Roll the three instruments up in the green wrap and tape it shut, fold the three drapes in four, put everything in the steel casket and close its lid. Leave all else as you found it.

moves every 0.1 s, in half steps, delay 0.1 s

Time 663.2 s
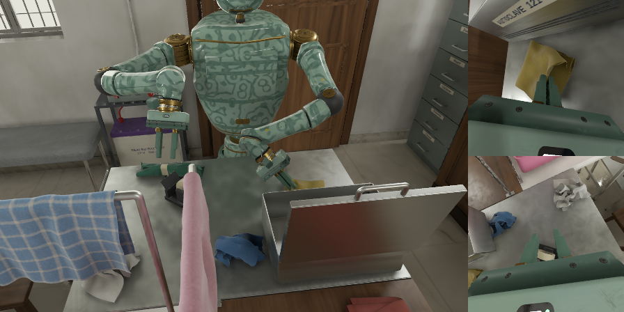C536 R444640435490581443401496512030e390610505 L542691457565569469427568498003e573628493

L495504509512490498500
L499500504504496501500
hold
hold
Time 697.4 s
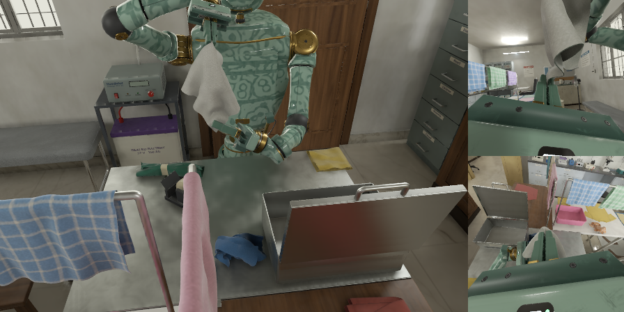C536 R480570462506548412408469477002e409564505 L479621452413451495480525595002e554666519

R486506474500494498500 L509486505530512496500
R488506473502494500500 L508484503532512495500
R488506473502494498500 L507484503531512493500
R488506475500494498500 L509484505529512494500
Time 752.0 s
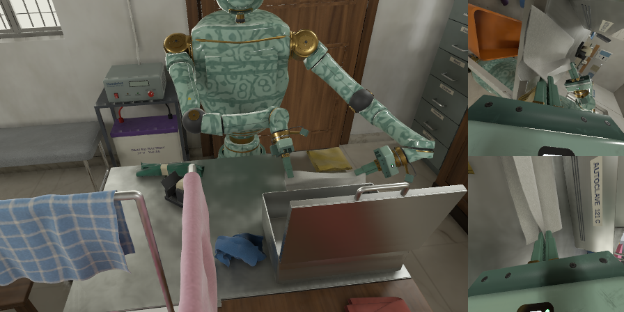C536 R541689467519571433505431428002e459648501 L599689470412547501453413489002e616650534

hold
hold
R500498500
hold
R500496500 L500498500500498500500
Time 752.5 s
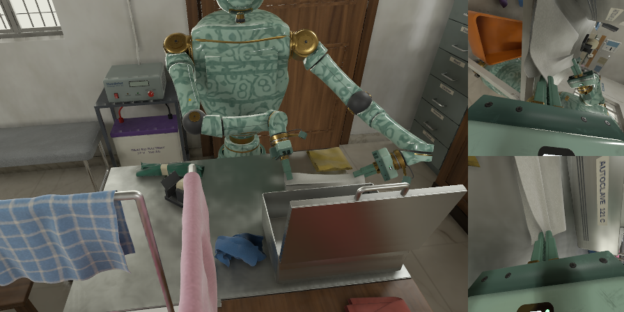C536 R541692469519569431505429430002e459649502 L598691471413548504451413497002e615650532

R499486496504500499500 L499486496508492501500
R499476492508500501500 L499476492516484502500
R499470492510500501500e500480486 L499470490521480503500
R499470492512500500500 L501470490521478503500
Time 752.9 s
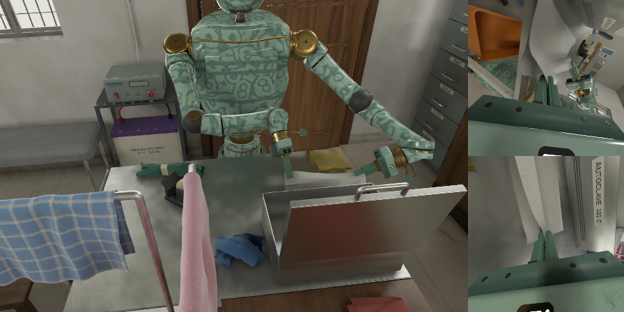C536 R541689467519572434505432427002e459648501 L598688470412548501453413485002e616650533

R499468492512502500500 L500468488521478503500
R499470492510502503500 L500470488521478503500
R501470492510500503500 L500470488523478503500
R501468490510500501500 L500470488523478505500
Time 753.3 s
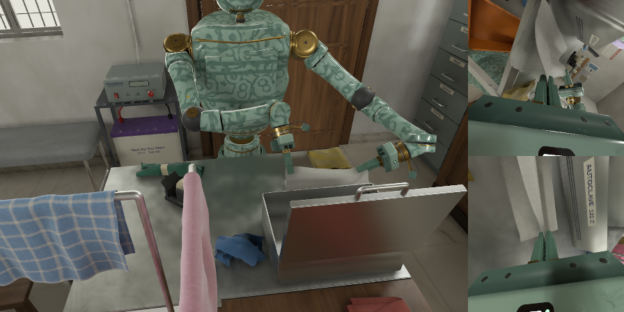C536 R541682465518578440505438422002e459644499 L598682467412546494458416464002e619648536

R499468492512502500500 L501470490521478503500
R499470492512502502500 L501472490521480503500
R500476486510502503500 L502474484519480505500
R499480480510502501500 L501478480519480507500
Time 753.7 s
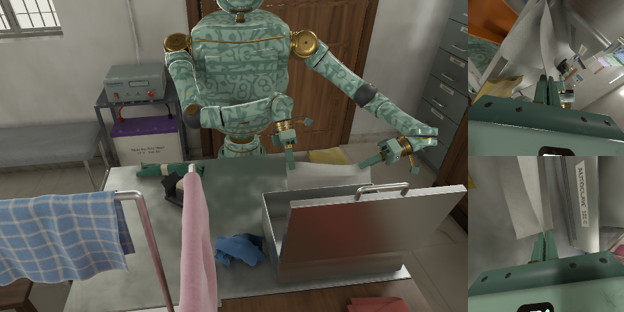C536 R541676463517583447505445416002e460640497 L598676465412545488468423445002e622646539

R499482478512502500500 L501480478520480509500
R499482480512502500500 L501480478520478509500
R499482480510500501500 L501480478518478510500
R499482480510500501500 L501480478518480510500
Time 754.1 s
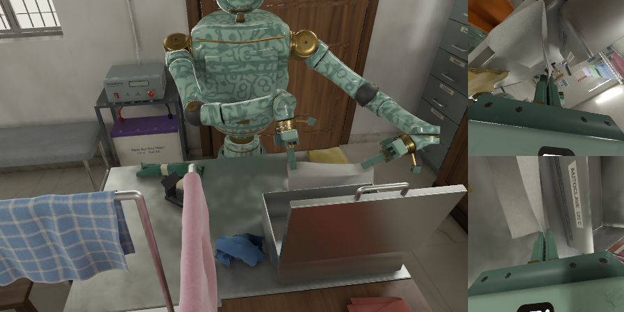C536 R541672459516587454504453412002e462636496 L598671460411542481482431430002e622645538

R499482480512502500500 L501480478519480507500
R499482480512502500500 L501480478519480507500
R501480480510502501500 L501482480518480510500
R501482480510502501500 L501482480518478510500
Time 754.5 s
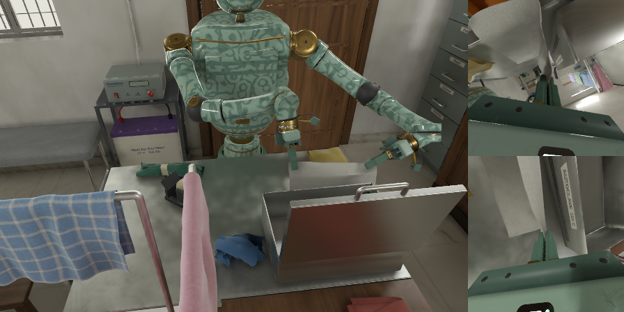C536 R542668454516591462503461408002e464632495 L598667454412539474498441419002e623643537

R499482478510502501500 L501480478520478509500
R499482480510502501500 L501484478520480509500
R501494478508500501500 L501494478515482508500
R501504476506500501500 L501506478513482508500
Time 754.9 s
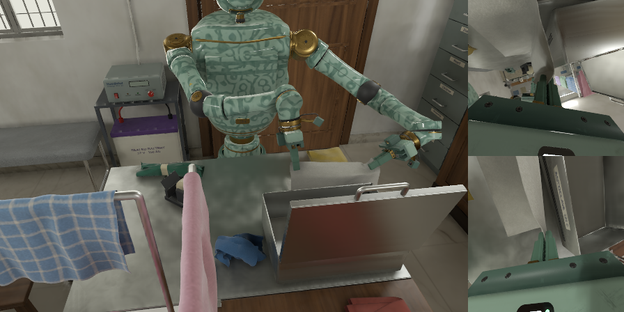C536 R542665449515594469502469405002e468627494 L598664449414537466515454412002e623642537

R501510478 L502512475514482510500
R501512478502500500500 L502512475514482510500
R501510476504500499500 L501512476514482510500
R501510478504500499500 L503512477513482508500
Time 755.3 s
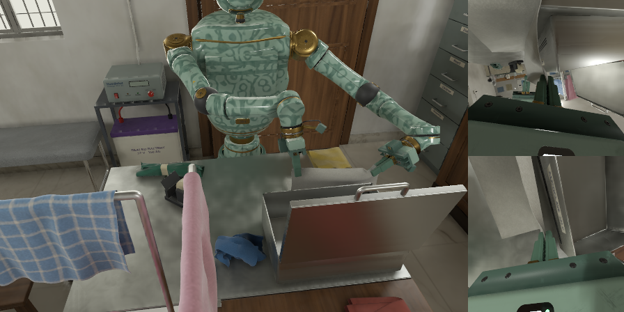C536 R542667444515595472503472404002e472625495 L599666445416535460527463411002e622643535

R500514486 L502516486
R499516492498500500500 L501518494500500500500
R500512498
L500502500
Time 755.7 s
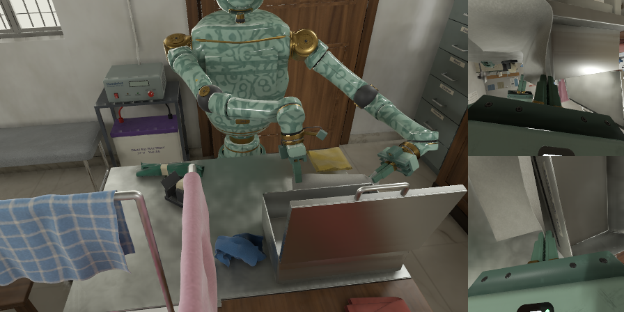C536 R542671441515595474503473404002e475624496 L599670441417534456535469411002e620644533

hold
R498498500
hold
hold
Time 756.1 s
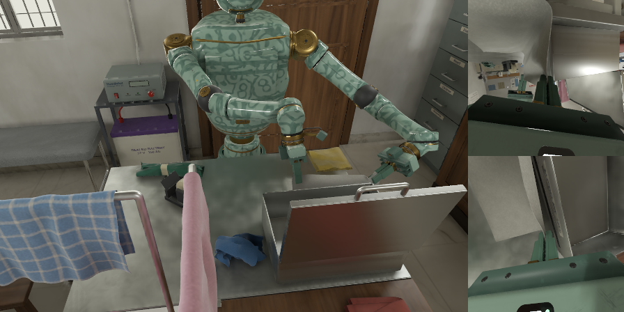C536 R542671441515595474503473404002e475624496 L599671441417534456534469411002e620644533

R498508500 L502508500498500498500
R498516500498502500500 L502516498495504497500
R499514506494502501500 L501514506489510494500
R498508516490500501500 L500508516484516490500
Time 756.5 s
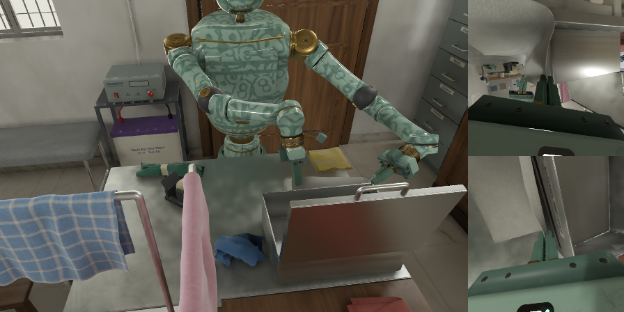C536 R542673441515595472502472404002e475625497 L599673441416534457532466411002e618645531

R498506525490500501500 L499506522484520486500
R498506525490500499500 L499504522484522486500
R497508523490500499500 L501506522482522486500
R497508523490500501500 L501508522482520486500
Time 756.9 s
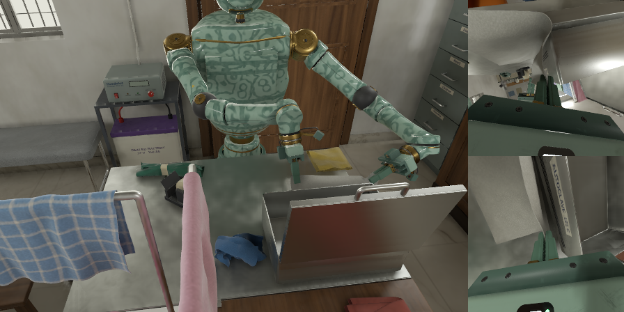C536 R542675445515592465502464407002e470630496 L599674445414537465515453413002e618644530

R497510523490500501500 L501508522482518488500
R499510520490500499500 L501510520482518490500
R496510517492498499500 L499510518484518490500
R496510517492498501500e486508498 L499510518484518490500
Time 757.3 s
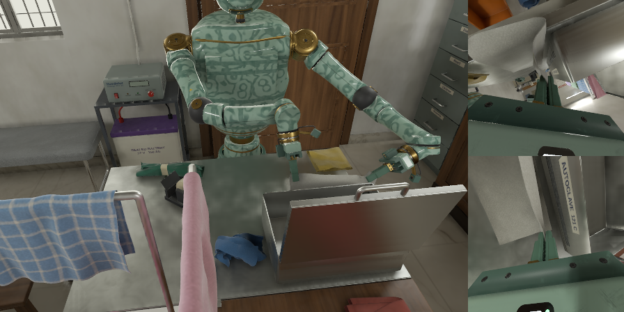C536 R542677450515589458502457410002e466635497 L599677449413540472499441419002e618645530

R497510519492500501500 L501510520482518490500
R499510520492500501500 L501510520483518492500
R499510518490498499500 L501510520482518490500
R497510519490498499500 L501510518482518490500
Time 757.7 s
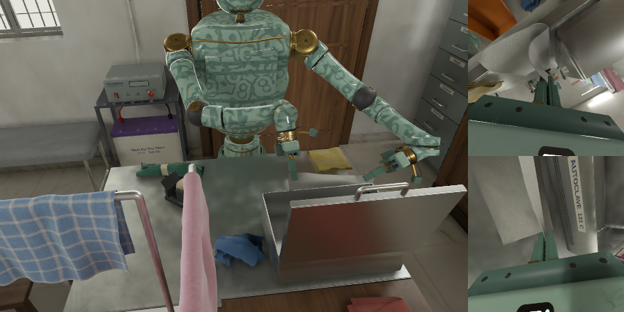C536 R542679454516587452503451413002e464637497 L599679453412542479485431429002e618645530

R497512519492500499500 L501510518483518492500
R499512518492500501500 L501512518483518494500
R499512518490500501500 L501514520481520495500
R498512516490498499500 L501512518481520495500
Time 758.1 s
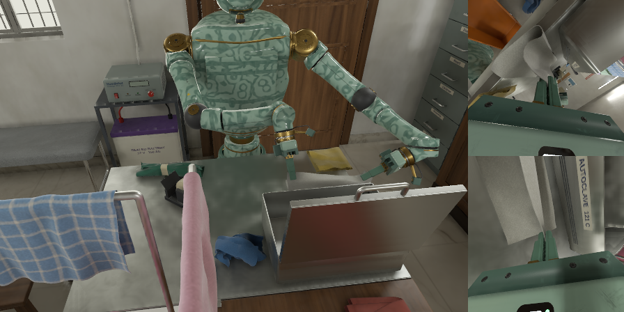C536 R541682458516583447504446416002e462641498 L599682457412544485472424442002e617646530

R498512516490498499500 L501512518481520495500
R497512519492500499500 L501512518481518495500
R497514519492500499500 L501512518481518495500
R498512516490498499500 L501512518481520495500
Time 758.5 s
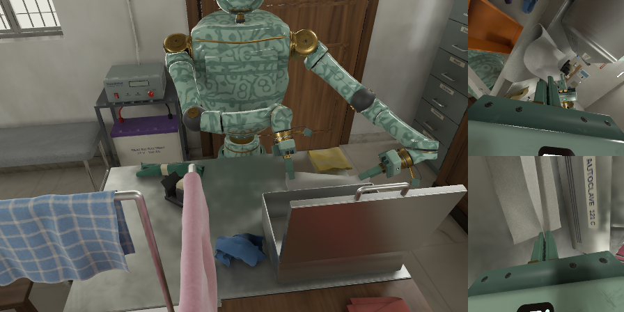C536 R541685461517579441504440420002e460644499 L599685461411545491462417458002e616647530

R499514518490498501500 L499514518481520495500
R499516518490500501500 L499514520481520497500
R499516520490500499500 L501514520481522497500
R499516520490498499500 L501516520479522497500
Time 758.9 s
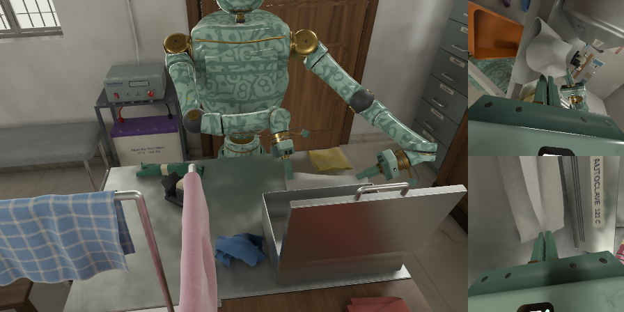C536 R541688465518574435505434425002e459647501 L598688465412547498455414477002e615648530

R499518518488498500500 L499516518480522499500
R499514518490498499500 L499514518482520499500
R500508512494500499500 L500506512490514497500
hold
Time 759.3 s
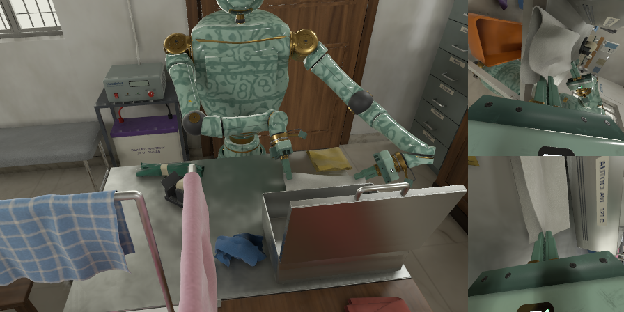C536 R541692469519570431506429430002e459650503 L598691468412548504452412495002e614648529

hold
L500500500
hold
L500498502498500500500
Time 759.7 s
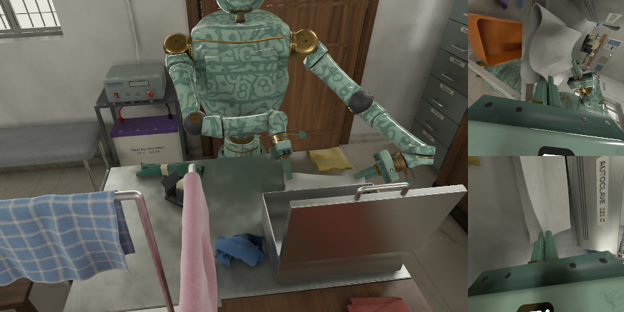C536 R541692469519569430505428431002e459651503 L598692469413549505451413498002e614648529

R503500504496498499500 L503500506498498502500
R505502507492498499500 L505502509499494504500
R505502507490500499500 L508504511497494507500
R507502507492500499510 L508504511497494505510
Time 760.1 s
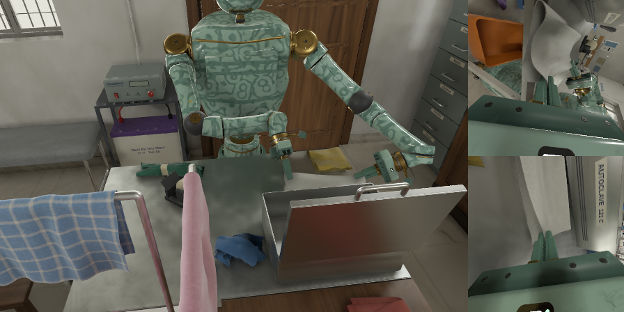C536 R542693470520566428506425434002e459651504 L599692470412547502453412497002e615649530

R505500505496500499506 L505502507500496502506
hold
hold
R498500500500500500507 L498500500500500500507
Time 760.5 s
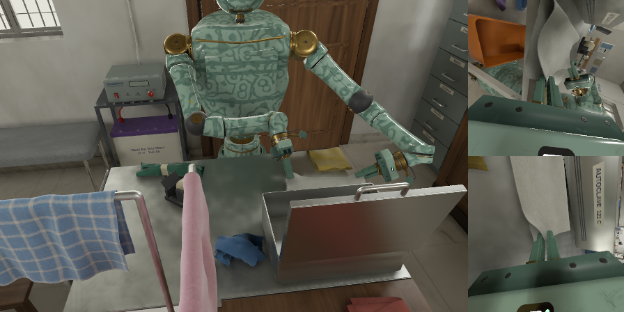C536 R542693470520564426505424436006e460652505 L600693471411545500455411497006e615650533

hold
hold
hold
R501498504 L502498502
R496494515 L514496502498496500500
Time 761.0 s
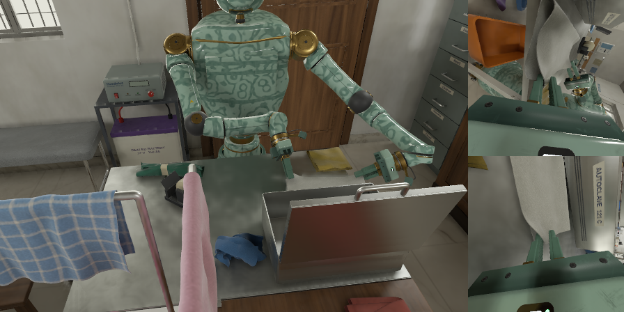C536 R542693470520564426505424436013e460652505 L600693471411545500455411497013e615650533

R494490527 L529494502498490500500
R493488533e495510507 L537494503500488500500
R491486534500500500506e493508507 L536494499500488500509
R481474525508498497500e478506499 L531498487492484499500
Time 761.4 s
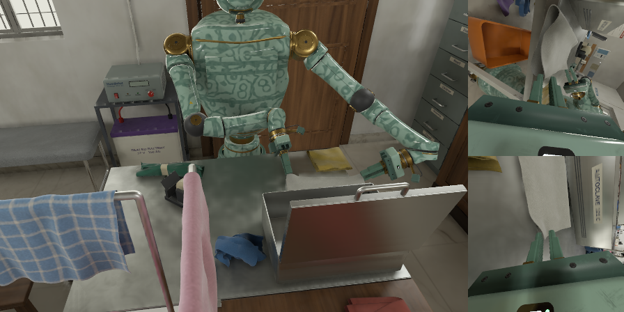C536 R541691476520564426505424436013e459654506 L606692472411545494455411494013e617649533

R472460514515498494504e464500491 L525500476485482496508e497510508
R467452509517498491500 L522500471481480497500
R465450507519498491504 L522500471481480497500
R462450501519496493500 L517502477488484498500
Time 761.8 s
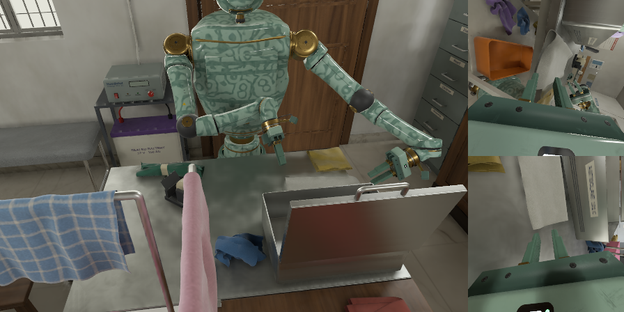C536 R535682480525570433502431428028e452654505 L612692466414545477454411497030e617649534

R457448494521494493503 L508506483494488499505
R454448490521496493500 L502508484496492499500
R454446490521496495503 L502506486494492499500
R454444490521494495500e454466478 L504506485494492499500
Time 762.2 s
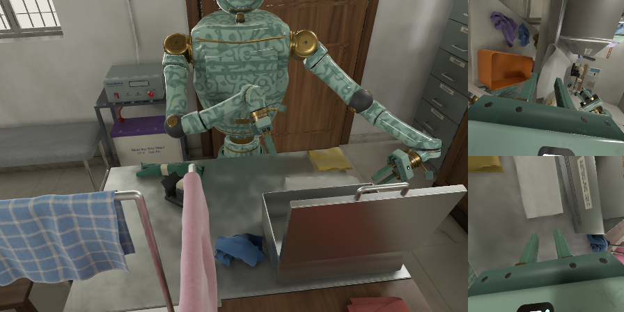C536 R526671479531578446502443418034e442652502 L614693462416544468454411499035e616650534

R458448492521494493500 L504506487496494499500
R473468494514498496500 L503502492498496498500
L502500498500498500503
hold
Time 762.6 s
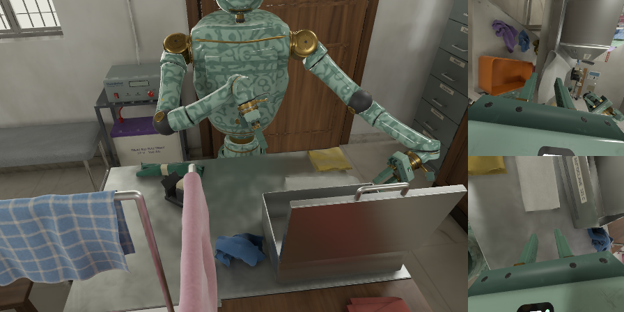C536 R519663477536583457502453412034e434646499 L614694460418544463453412499035e615650534

R500498502
hold
hold
hold
R468488488505496489500 L490508499500500500503
